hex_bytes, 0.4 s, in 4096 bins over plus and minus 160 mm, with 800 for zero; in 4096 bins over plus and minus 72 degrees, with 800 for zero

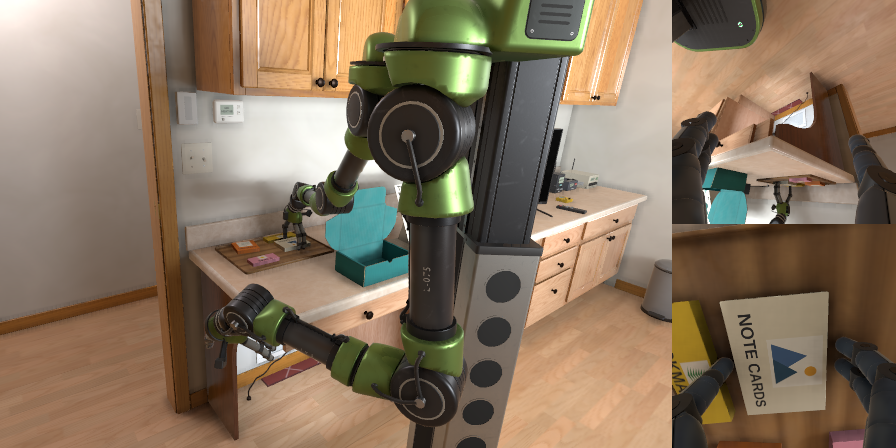R -145 630 1613, 0 100 -1, 62 -1 -79, 102, tips 0 -60 145, 12 59 147, -12 59 147. L -192 593 827, 8 82 57, -99 0 13, 126, tips 0 75 145, 12 -74 147, -12 -74 147. Base. Camera 1413, 2 32 95, 100 -5 0

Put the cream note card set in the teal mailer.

80080280D8008008003408008237F98007F08018007F0801800800800800800800000800800800800800800800800800800800800
